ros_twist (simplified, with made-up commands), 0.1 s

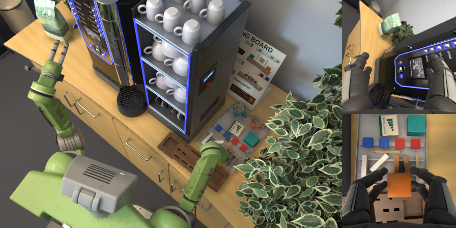R 535 -225 71, 43 -12 -89, -21 -98 3, 47, tips 18 -32 147, 18 32 146, -18 35 147, -18 -35 147. L 443 524 440, 74 50 -44, 60 -20 78, 126, tips 18 74 147, 18 -74 147, -18 -74 147, -18 74 147. Base. Camera -19 -275 1493, 39 23 -89, 47 -88 -2

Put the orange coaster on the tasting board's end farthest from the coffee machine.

right_twist: {linear: {x: -0.196, y: -0.046, z: 0.016}, angular: {x: 0.02, y: 0.06, z: 0.07}}
right_gripper: {position: 0.048}
right_thumb: {thumb_x: 0.000, thumb_y: 0.000, thumb_z: 0.000}
right_index: {index_x: 0.000, index_y: 0.000, index_z: 0.000}
right_middle: {middle_x: 0.000, middle_y: 0.000, middle_z: 0.000}
right_ring: {ring_x: 0.000, ring_y: 0.000, ring_z: 0.000}
left_twist: {linear: {x: 0.000, y: 0.000, z: 0.000}, angular: {x: 0.00, y: 0.00, z: 0.00}}
left_gripper: {position: 0.126}
left_thumb: {thumb_x: 0.000, thumb_y: 0.000, thumb_z: 0.000}
left_index: {index_x: 0.000, index_y: 0.000, index_z: 0.000}
left_middle: {middle_x: 0.000, middle_y: 0.000, middle_z: 0.000}
left_ring: {ring_x: 0.000, ring_y: 0.000, ring_z: 0.000}
cmd_vel: {linear: {x: 0.000, y: 0.000}, angular: {z: 0.00}}
